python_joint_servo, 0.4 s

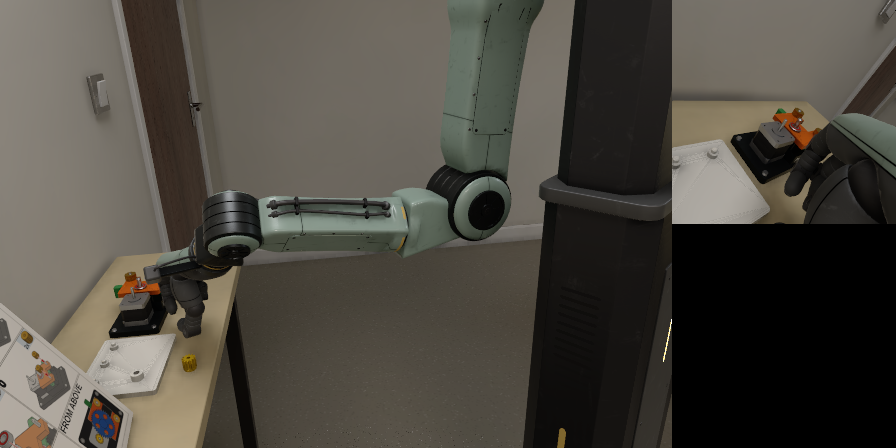R joints -66 -1 102 -44 -81 75, 397 362 885, 20 9 -98, 97 -14 18, 16, tips 23 32 129, 23 81 131, 8 53 89, -13 49 79. Torso joints 750. Base. Camera -308 644 1313, 69 -62 -36, -68 -73 -6
arm.servo_j([-1.153, -0.022, 1.782, -0.762, -1.409, 1.315])
arm.gripper.move(0.016)
arm.move_thumb(0.023, 0.032, 0.129)
arm.move_index(0.023, 0.081, 0.131)
arm.move_middle(0.008, 0.053, 0.089)
arm.move_ring(-0.013, 0.049, 0.079)
torso.move(0.750)
base.move(0.000, 0.000, 0.000)

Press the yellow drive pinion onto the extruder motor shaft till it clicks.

arm.servo_j([-1.269, 0.070, 1.687, -0.734, -1.605, 1.162])
arm.move_index(0.023, 0.081, 0.130)
arm.move_middle(0.008, 0.053, 0.090)
